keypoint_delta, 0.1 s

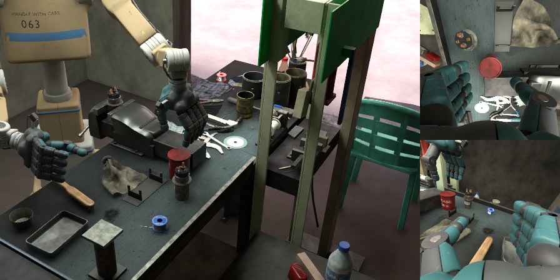R -438 916 1329, 94 15 -29, -26 -21 -94, 104, tips 0 -67 180, 43 63 184, 14 63 184, -14 63 184, -43 63 184. L -90 893 1484, 1 100 0, -85 0 53, 94, tips 0 61 180, 43 -58 184, 14 -58 184, -14 -58 184, -43 -58 184. Camera 1094, 1 53 85, 100 -2 0

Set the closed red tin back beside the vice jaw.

done
